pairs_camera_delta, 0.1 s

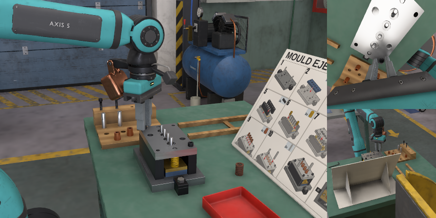R -49 36 886, 0 94 34, -44 30 -84, 21. Camera 431, -1 -94 -34

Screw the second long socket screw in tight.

position x=-1 y=+0 z=+0 rotation rx=+0.2 ry=+24.5 rz=+8.8 grip=-21
